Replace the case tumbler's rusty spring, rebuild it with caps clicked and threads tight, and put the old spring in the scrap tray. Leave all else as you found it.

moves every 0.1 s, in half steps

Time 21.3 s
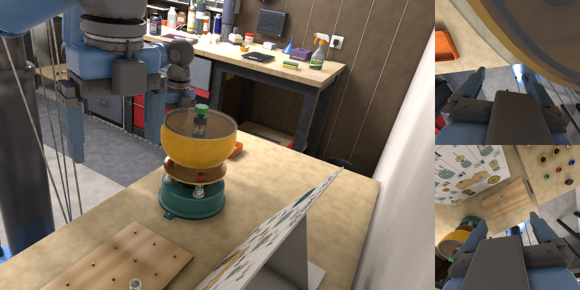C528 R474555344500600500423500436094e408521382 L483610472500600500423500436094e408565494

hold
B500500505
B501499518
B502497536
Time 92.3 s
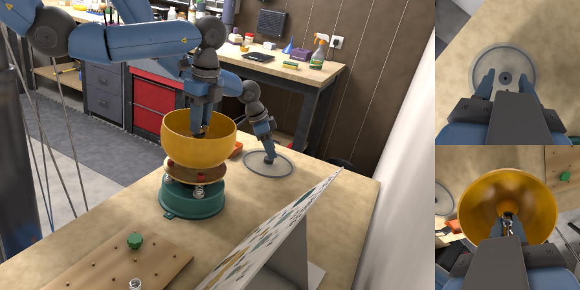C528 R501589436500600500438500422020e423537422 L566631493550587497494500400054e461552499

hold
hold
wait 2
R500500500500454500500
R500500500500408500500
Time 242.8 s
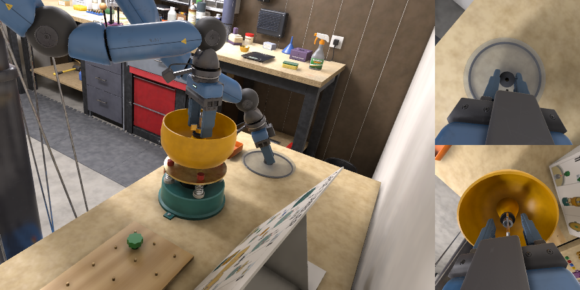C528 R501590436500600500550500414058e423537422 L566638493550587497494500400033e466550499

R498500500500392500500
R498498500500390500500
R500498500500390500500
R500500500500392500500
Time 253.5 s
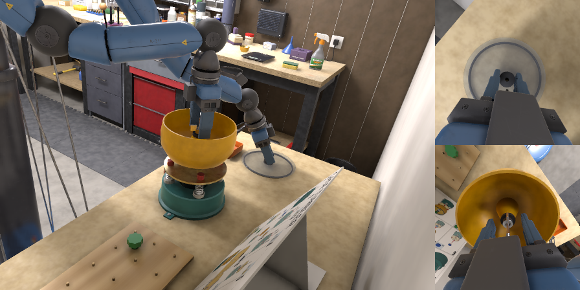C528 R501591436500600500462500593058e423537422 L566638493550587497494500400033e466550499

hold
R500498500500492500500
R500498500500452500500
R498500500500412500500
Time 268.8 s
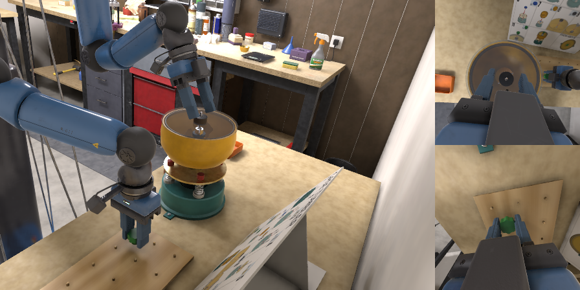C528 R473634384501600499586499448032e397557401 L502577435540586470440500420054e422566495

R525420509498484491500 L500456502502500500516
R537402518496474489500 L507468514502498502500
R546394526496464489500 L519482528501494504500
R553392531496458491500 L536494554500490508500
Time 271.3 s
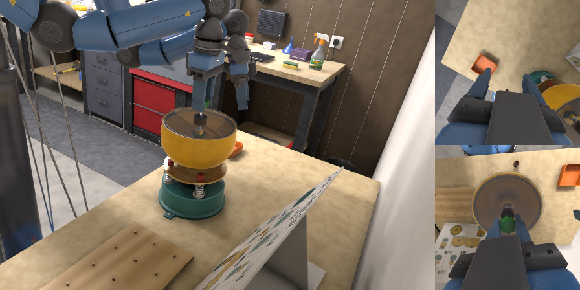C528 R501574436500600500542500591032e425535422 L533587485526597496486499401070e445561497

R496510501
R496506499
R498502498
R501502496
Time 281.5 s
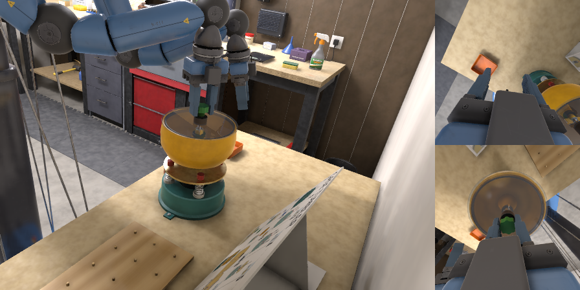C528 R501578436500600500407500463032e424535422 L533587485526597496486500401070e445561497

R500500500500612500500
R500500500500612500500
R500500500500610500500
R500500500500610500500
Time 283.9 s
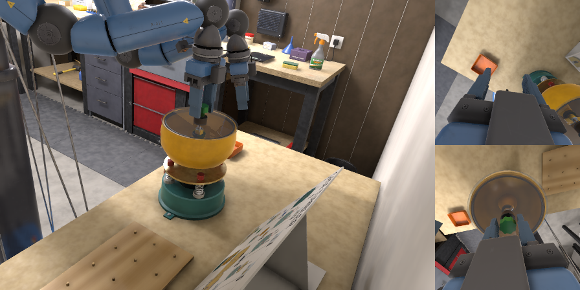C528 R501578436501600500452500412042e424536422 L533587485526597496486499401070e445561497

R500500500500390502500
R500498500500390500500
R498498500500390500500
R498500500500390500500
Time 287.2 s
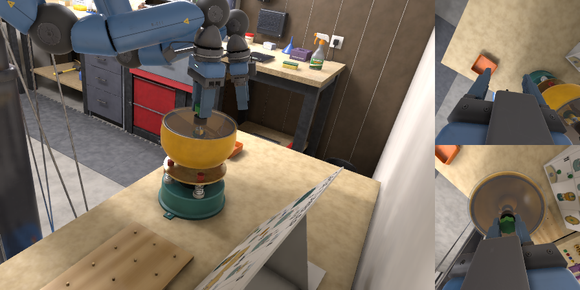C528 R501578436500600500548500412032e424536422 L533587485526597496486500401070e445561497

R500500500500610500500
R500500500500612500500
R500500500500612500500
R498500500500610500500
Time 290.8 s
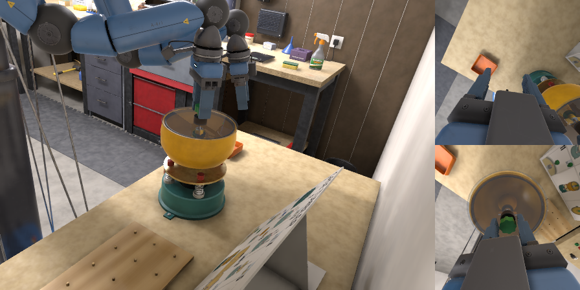C528 R501578436500600500534500406042e424536422 L533587485526597496486499401070e445561497

R500500500500390500500
R500500500500390500500
R500500500500390500500
R500498500500390500500
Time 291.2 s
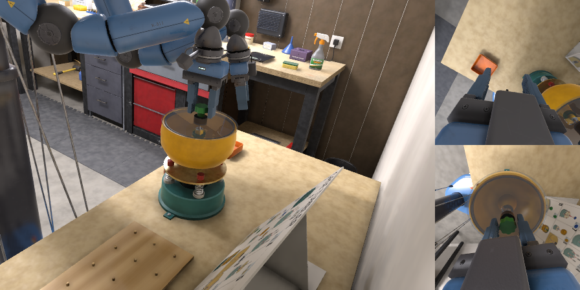C528 R501578436500600500596500473042e424536422 L533587485526597496486499401070e445561497

R498498500500390500500
R498500500500390500500
R500500500500390500500
R500500500500390500500
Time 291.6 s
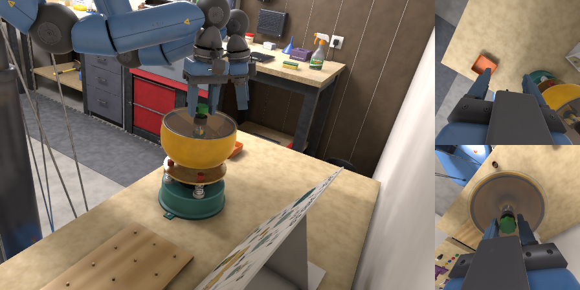C528 R501578436500600500584500554042e424535422 L533587485526597496486500401070e445561497

R500498500500388500500
R500500500500396500460
R500500502500438498460
R498498502500480498460
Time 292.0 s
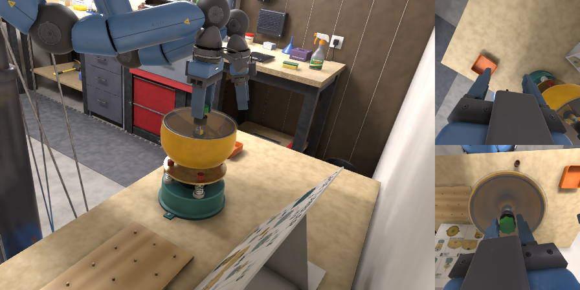C528 R501578436500600500539500592034e424535422 L533587485526597496486499401070e445561497

R498498500500496500460
hold
hold
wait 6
R498496500500548500500
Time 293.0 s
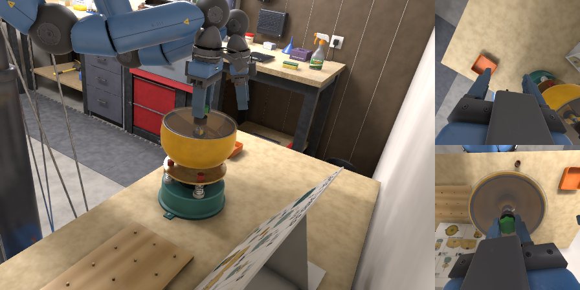C528 R501578436500600500538500592032e424536422 L533587485526597496486499401070e445561497

R498496500500594500500
R498498500500608500500
R498498500500610500500
R498498500500612500500
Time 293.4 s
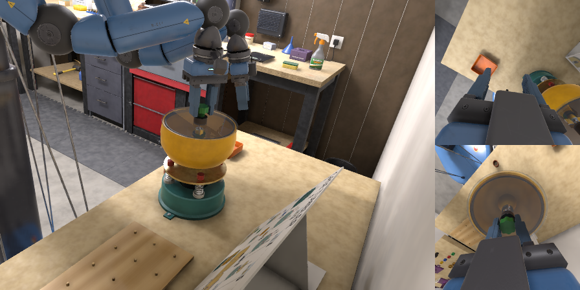C528 R501578436500600500592500540032e424536422 L533587485525597496486499401070e445561497

R500498500500610500500
R500498500500610500500
R498496500500610500500
R498498500500610500500
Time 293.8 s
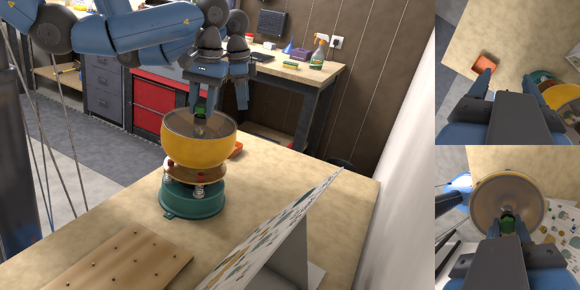C528 R501578436500600500590500457032e424536422 L533587485526597496486499401070e445561497

R498498500500610500500
R498498500500610500500
R498498500500612500500
R498498500500612500500
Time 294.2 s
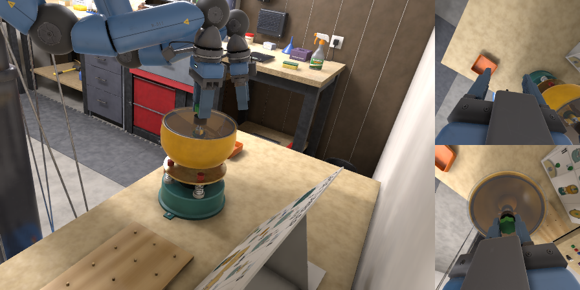C528 R501578436500600500538500408032e424536422 L533587485526597496486499401070e445561497

R498496500500610500500
R498496500500610500500
R498498500500610500500
R498498500500610500500
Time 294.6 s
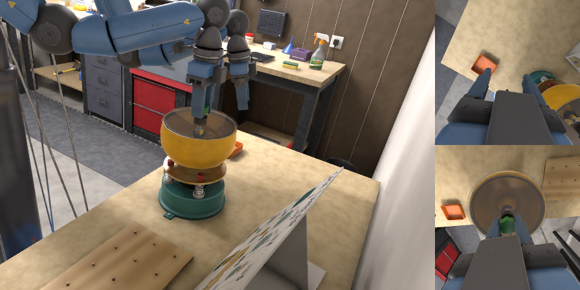C528 R501578436500600500447500415032e424536422 L533587485525597496486499401070e445561497

R500498500500612500500
R500498500500612500500
R498496500500610500500
R498496500500610500500
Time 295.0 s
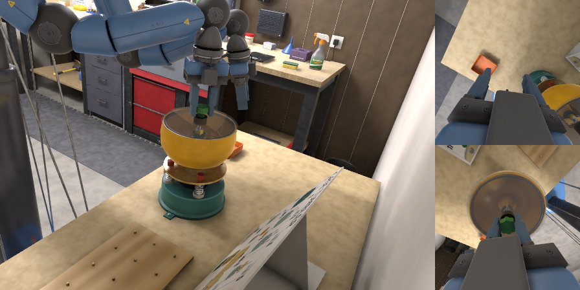C528 R501579436500600500401500484032e424535422 L533587485526597496486500401070e445561497

R498498500500610500500
R498498500500610500500
R498498500500610500500
R498498500500610500500
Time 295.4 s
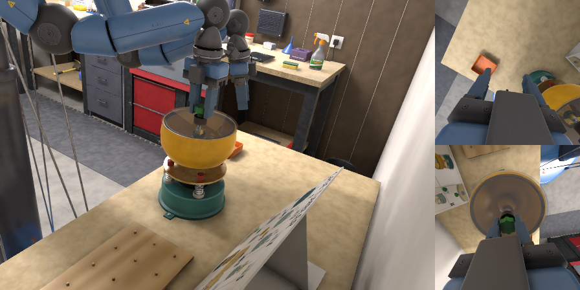C528 R501579436500600500422500563032e424536422 L533587485526597496486499401070e445561497

R498496500500602500510
R498496500500564500500
R498496500500522500500
hold
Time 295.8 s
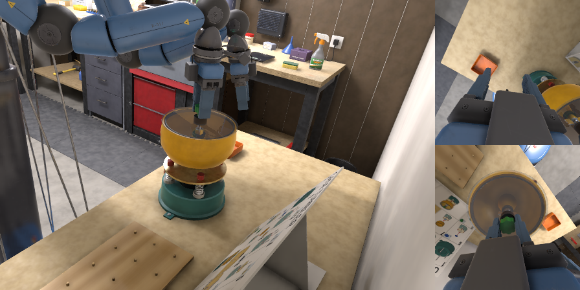C528 R501579436500600500461500592032e424536422 L533587485525597496486499401070e445561497

hold
hold
R500502500500492500500
R502502500500454500500
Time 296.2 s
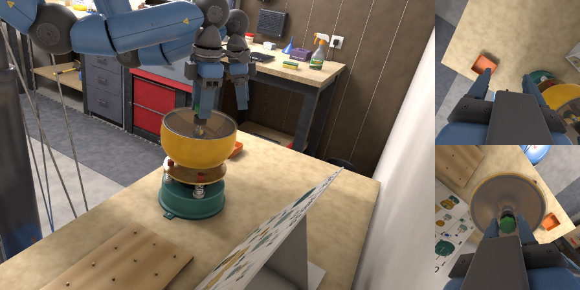C528 R501578436500600500461500592042e424536422 L533587485526597496486500401070e445561497

R500500502500412500500
R500498502500394500500
R498500500500390500500
R498500500500390500500
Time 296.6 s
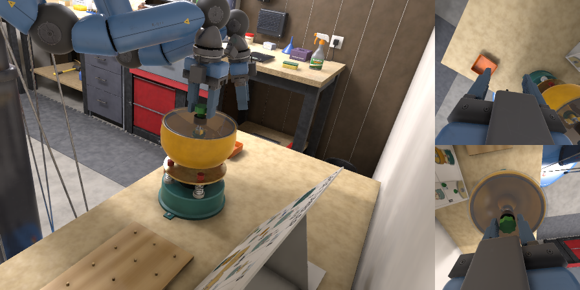C528 R501578436500600500408500540042e424535422 L533587485526597496486499401070e445561497

R498500500500390500500
R500498500500390500500
R500498500500390500500
R500500500500390500500
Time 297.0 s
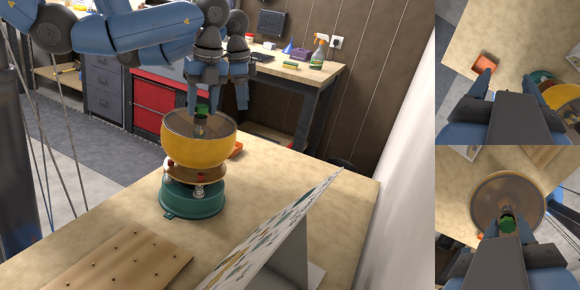C528 R501578436500600500409500458042e424536422 L533587485526597496486500401070e445561497

R500500500500388500500
R500500500500390500500
R500498500500390500500
R500498500500390500500
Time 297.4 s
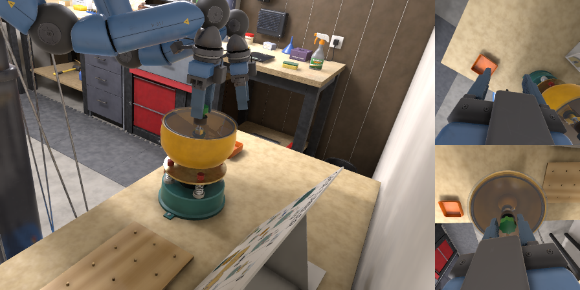C528 R501578436500600500472500404042e424536422 L533587485526597496486499401070e445561497

R500498500500390500500
R498500500500390500500
R498500500500390500500
R500500500500390500500
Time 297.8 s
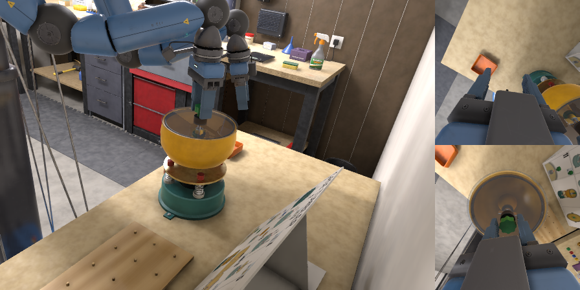C528 R501578436500600500553500415042e424536422 L533587485526597496486499401070e445561497

R500498500500390500500
R500498500500390500500
R500500500500388500500
R500500500500390500500
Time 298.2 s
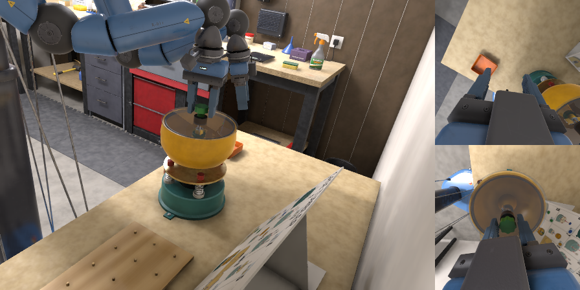C528 R501578436500600500599500484042e424535422 L533587485526597496486500401070e445561497

R498500500500390500500
R498500500500390500500
R500500500500390500500
R500498502500390500500
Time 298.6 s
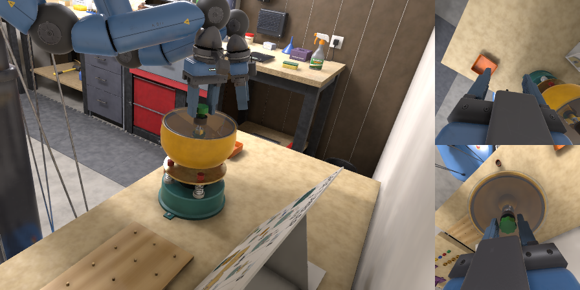C528 R501578436500600500578500563042e424535422 L533587485526597496486500401070e445561497

R500498502500398500460
R498500500500436500460
R498500500500478500460
hold
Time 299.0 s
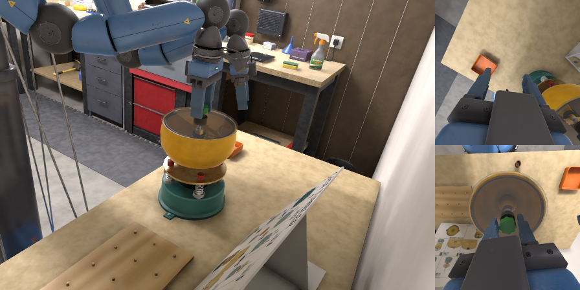C528 R501578436499600500538500592040e424535422 L533587485526597496486499401070e445561497

R500498500500500498460
hold
hold
hold
R500498500500544500500
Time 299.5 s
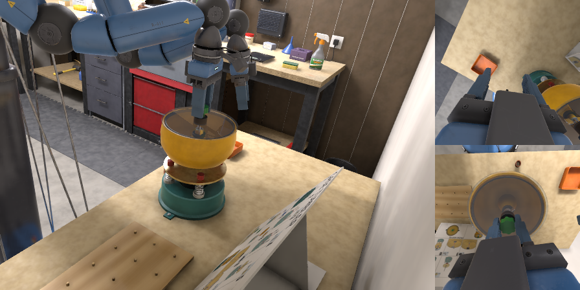C528 R501578436500600500538500592032e424536422 L533587485526597496486499401070e445561497

R500500500500590500500
R500500500500604500500
R500500500500604500500
R500500500500606500500
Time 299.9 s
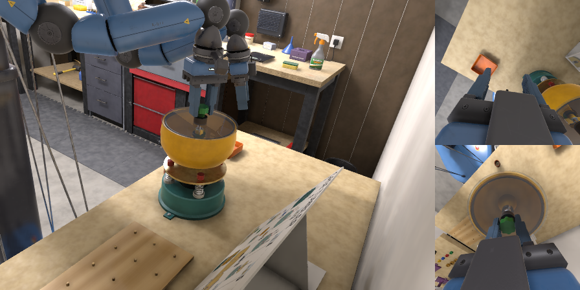C528 R501578436500600500590500543032e424535422 L533587485526597496486499401070e445561497

R500500500500606500500
R500500498500606500500
R498500498500604500500
R498500500500604500500
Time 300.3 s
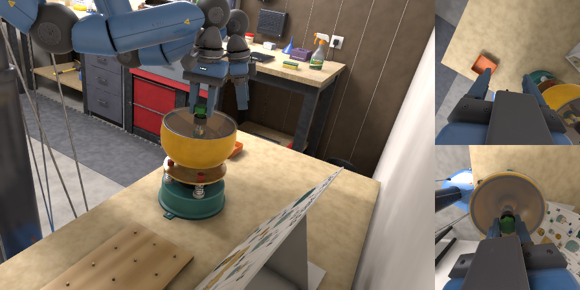C528 R501578436500600500593500464032e424535422 L533587485526597496486499401070e445561497

R498498500500606500500
R498498500500606500500
R498500500500606500500
R498500500500606500500
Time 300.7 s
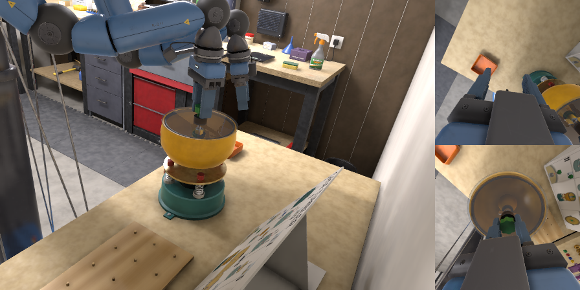C528 R501578436500600500539500408032e424536422 L533587485525597496486500401070e445561497

R498500500500604500500
R498500500500604500500
R498498500500606500500
R498500500500606500500
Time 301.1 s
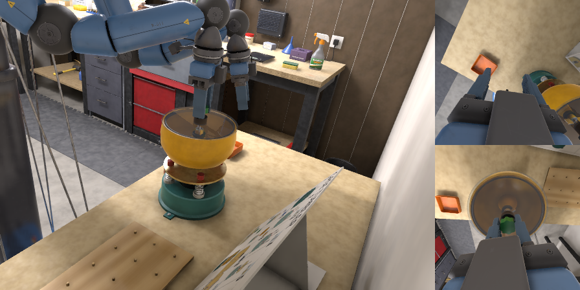C528 R501578436500600500470500405032e424536422 L533587485526597496486500401070e445561497

R498500502500606500500
R498500502500606500500
R498500502500606500500
R498500502500606500500
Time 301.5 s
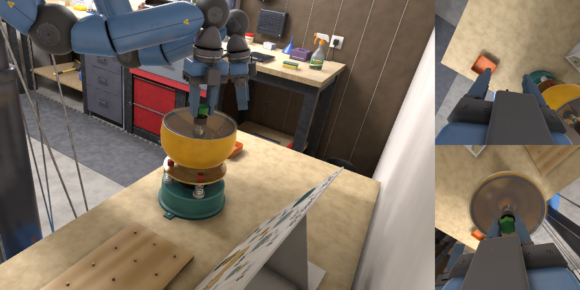C528 R501578436500600500407500464032e424536422 L533587485526597496486500401070e445561497

R498500502500600500500
R498500500500566500500
hold
hold
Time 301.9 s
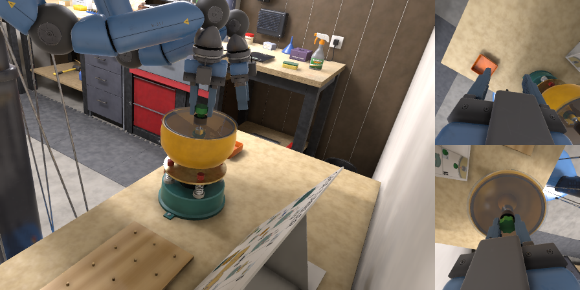C528 R501578436500600500400500509032e424536422 L533587485525597496486499401070e445561497

hold
R498500500500506500520
hold
hold
hold
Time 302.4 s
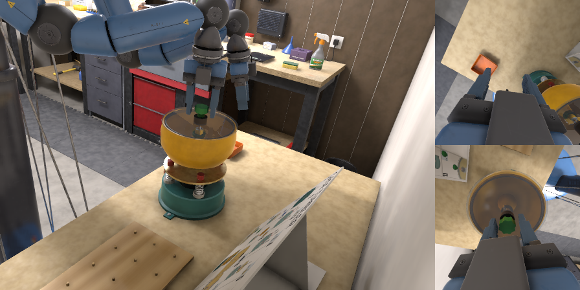C528 R501579436500600500401500511052e424536422 L533587485526597496486499401070e445561497

hold
hold
R500490500 L493500503500500500472
R500474500 L480502506500502500500
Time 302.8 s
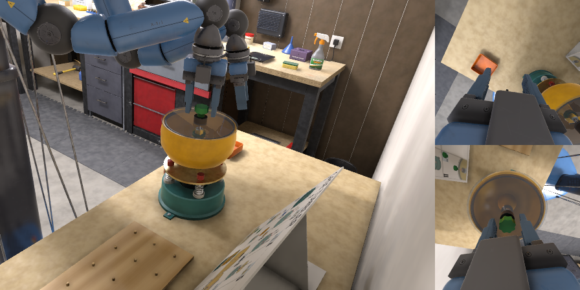C528 R501577436500600500401500512052e424536422 L532587485525597496485500401070e444561497

R500462500500500500518 L457512509500506498500
R498456500 L429528510498512498500
R495462493500486492500 L409544503498516498500
R492476482499464477500 L403554496499518496500
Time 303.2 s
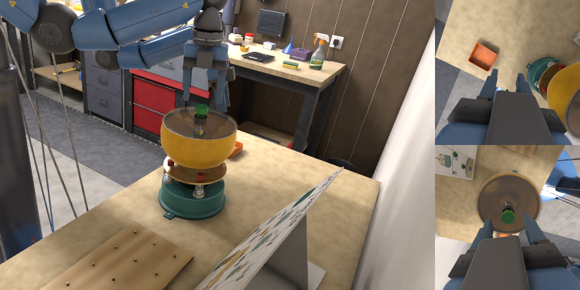C528 R501569435505600500400505503070e424535422 L516595486527596493476499403042e429565500

R486490468496446473500 L401558483499520496500
R482500457489432473500 L404562470499520496500
R477508452483426476500 L413566459499518496500
R474512448479424481500 L418568452498518498500
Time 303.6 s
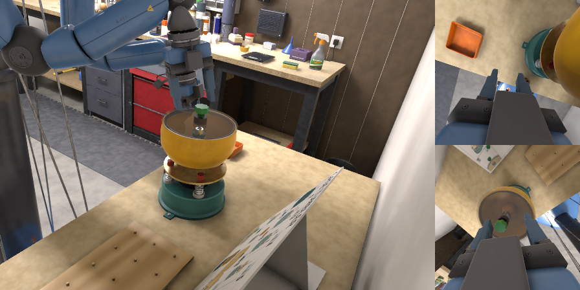C528 R497569427524597499411521459070e412547417 L498607480529595488464500407042e404566503

R470518440474422486500 L428566446498516498500
R463524433471422492500 L437564442499516496500
R455530423472428498500 L448556444499514496500
R449538414474436505500 L463548451498510498500
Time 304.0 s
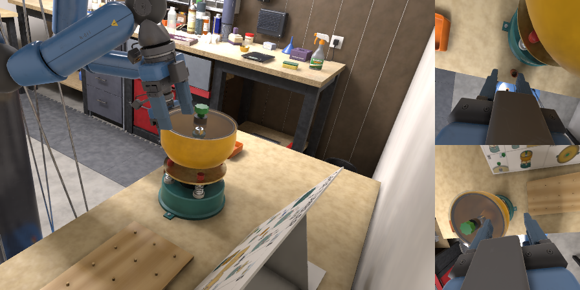C528 R487575409531595496456511411070e400556411 L483623467530594484452501412042e394564511

R445544411480448508500 L477538464498506500500
R448544416486464509500 L488526479
R454538427492478509500 L496514491
R463532443497488505500
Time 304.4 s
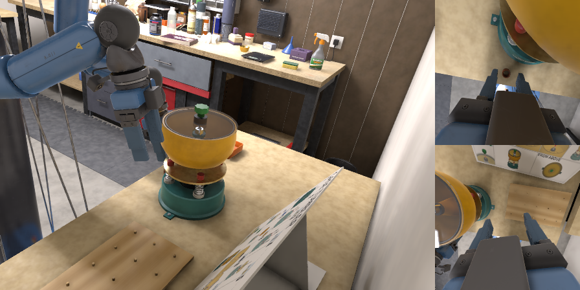C528 R477584392527596495479501402070e390560405 L480628462529594483450500413042e394564512

R472524459497496504500
R483514474
R491506486500500502500
R497502495 L500500500
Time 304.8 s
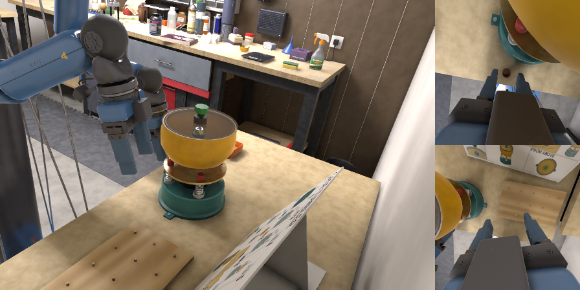C528 R473587386525597495480500402070e386561404 L480628463529594483450500413042e394564512

hold
hold
hold
hold
L502514500500502500500
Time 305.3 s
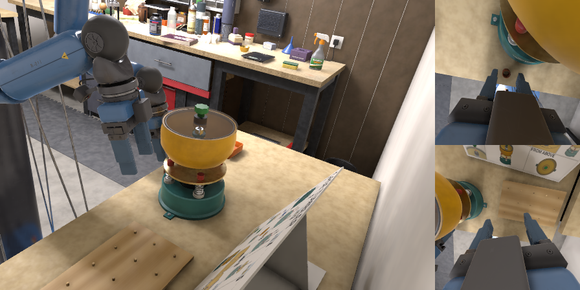C528 R473587386525597495480500402070e386561404 L480628463529594483450500413042e394564512

L502528500
R500500500 L502536500
L500538500
L500530500
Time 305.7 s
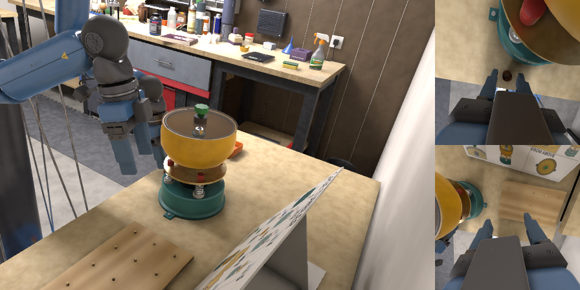C528 R473587386525597495480500402070e386561404 L481635463529594483450500414042e395564512

L500520500
hold
L498502500
L500500500500500498460
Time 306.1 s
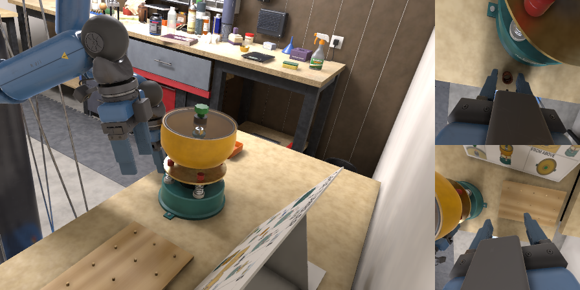C528 R473587386525597495480500402070e386561404 L481638463529594483450500414042e396564511

L500500500500500498460
L500500500500500500460
L500498500500500500468
hold
